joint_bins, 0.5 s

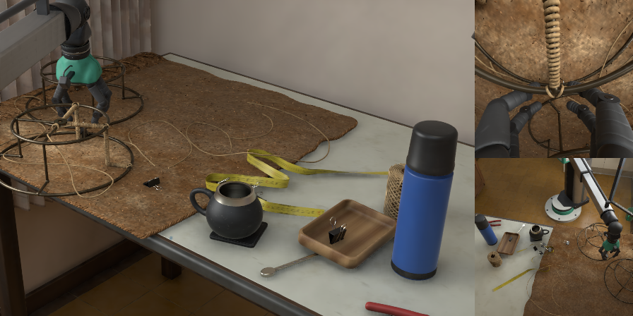R joints -73 310 318 0 -82 -92, 379 1093 61, 4 13 -99, -97 26 0, 42, tips 18 -29 146, 18 29 146, -18 29 146, -18 -29 147. Torso joints 730. Camera 537 -470 735, 11 89 -45, 99 -11 3

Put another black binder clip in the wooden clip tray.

128 128 128 128 129 128 82 128 129 129 128 127 129 128 127 129 128 130 129 127
